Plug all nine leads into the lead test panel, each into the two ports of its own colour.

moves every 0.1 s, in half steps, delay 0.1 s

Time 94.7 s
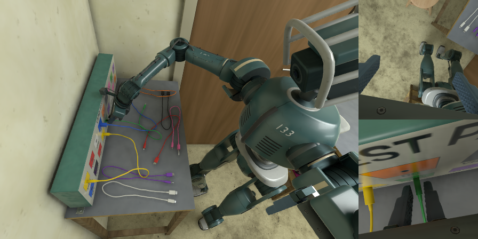C550 R446669382453588495491501600018e518604440 L558578253500600500466500594110e621555228

R536464572500522504500
R522482603500544506500e545492553
R511492625499566510500e538494542
R505500628503578512500
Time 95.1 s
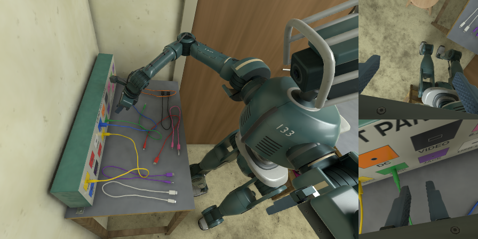C550 R453662395451587503507501600024e526601450 L558578254500600500466500594110e621555228

R503502628505584510500
R503508626505584510500
R505516624507580510500
R506536607508564506500
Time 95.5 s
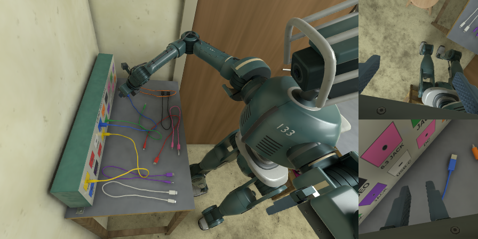C550 R454662421455583533561501579024e530602454 L558578253500600500466500594110e621554228

R503550582506544504500
R501556548502524502500e490508491
R501550518
R502530502500502500500
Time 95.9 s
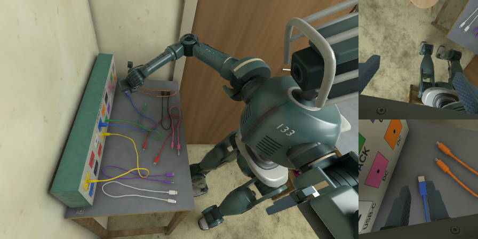C550 R455672439467580550584501554024e530605454 L558578253500600500466500594110e621555228

hold
hold
hold
hold
R496512502500504500500
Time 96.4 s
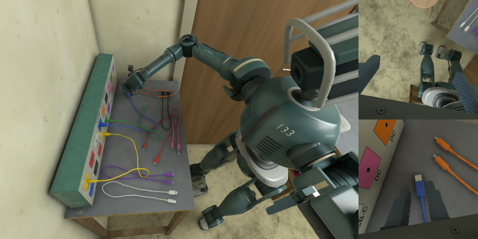C550 R455676440468580551585501553024e529605453 L558578253500600500466500594110e621555228

R496524506500506500500
R496534506500506500500
R498532504
R500526502
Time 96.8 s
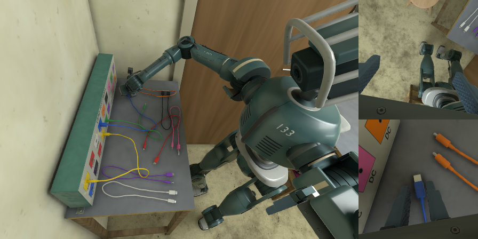C550 R454681441470580552587501549024e527607451 L558578253500600500466500594110e621555228

R500520500
R500510500
hold
hold
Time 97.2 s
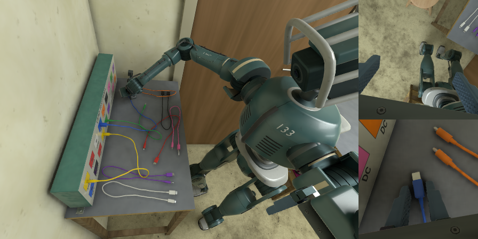C550 R454684441469580552587501550024e527608450 L558578253500600500466500594110e621555228

R500502500500500500476
hold
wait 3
R500502500
hold
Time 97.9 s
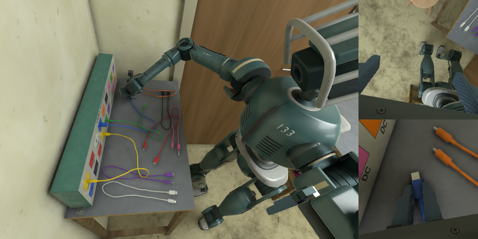C550 R454684441470580552587501549014e527608450 L558578253500600500466500594110e621555228

hold
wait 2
R502474498500498500500
R508444492500496500500
R529416480500490500500
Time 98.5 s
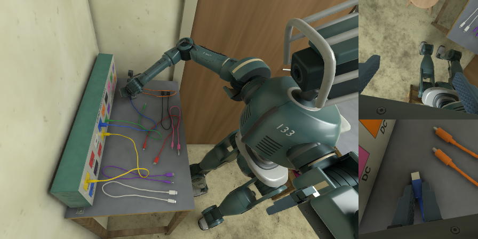C550 R454682440469580552587501550013e527608451 L558578253500600500466500594110e621555228

R554406465500486500500
R573404452500482500500
R581408446500478500500
R583414441502472500500
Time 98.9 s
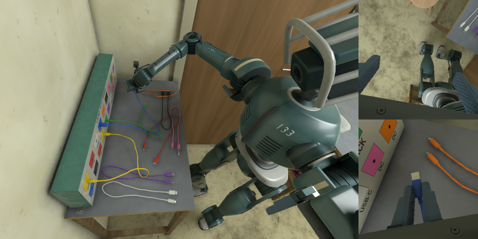C550 R464664434464580548581501558013e535603458 L558578253500600500466500594110e621555228

R584420433502470500500
R579428418500468500500
R569436406500464500500e490482493 Le498500500
R558444391500462500500e467476478
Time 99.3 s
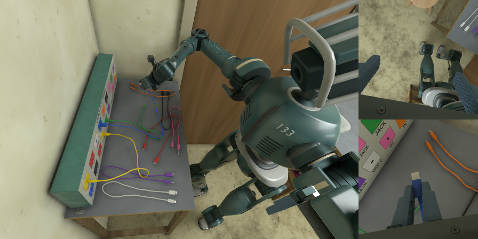C550 R481647420454579540567501574013e542601463 L558578253500600500466500594110e621555228

R549452381500462500500e444476459
R539460372500460500500e429472438
R531468368500460500500
R524474363500462500500
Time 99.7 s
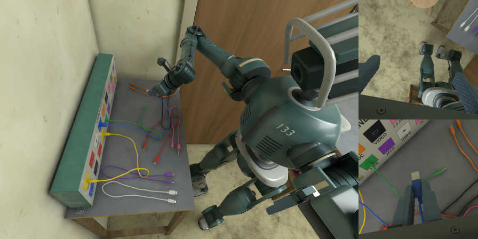C550 R492637396444579526544501590013e532596456 L558578253500600500466500594110e621555228

R518480361500462500500
R512484360500464500500e434472394
R506488362500466500500e446472389
R500492362500468500500
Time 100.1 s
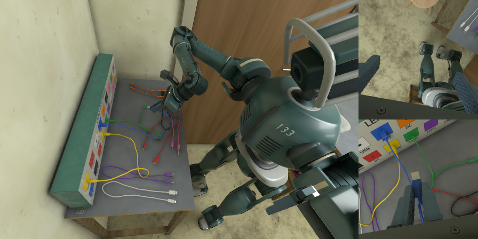C550 R496632368439578511519501598013e516590435 L558578253500600500466500594110e621555228

R494496361498472500500
R484502363498476500500
R473510368498480500500e482502395
R459520374500486500500e488508399
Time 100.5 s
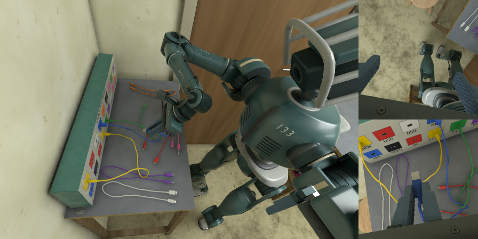C550 R494631339438579499499500600013e508588412 L558578253500600500466500594110e621555228

R447530381500490500500e493518405
R430542394e499526414
R417552407e505530418
R410564419
